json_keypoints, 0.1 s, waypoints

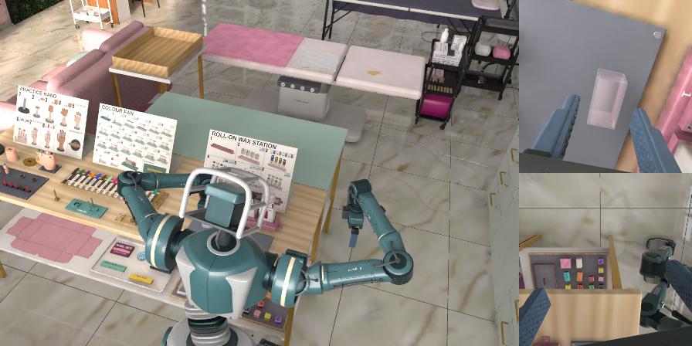R 377 -359 241, 0 -2 -100, -97 -23 0, 110. L 433 239 56, 0 0 -100, 100 3 0, 49. Base. Camera -857 -374 1466, 74 23 -63, 32 -95 4
{"right": {"points": [376.7, -356.8, 361.4, 440.0, -343.8, 241.2, 313.5, -373.6, 241.6]}, "left": {"points": [432.3, 238.8, 176.4, 467.1, 239.8, 56.5, 398.5, 237.5, 56.2]}, "base": [0.0, 0.0, 0.000]}

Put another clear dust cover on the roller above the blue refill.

{"right": {"points": [376.1, -357.1, 361.4, 439.7, -342.9, 241.5, 313.4, -374.0, 241.4]}, "left": {"points": [433.9, 237.9, 152.5, 468.7, 239.0, 32.6, 400.1, 236.7, 32.4]}}
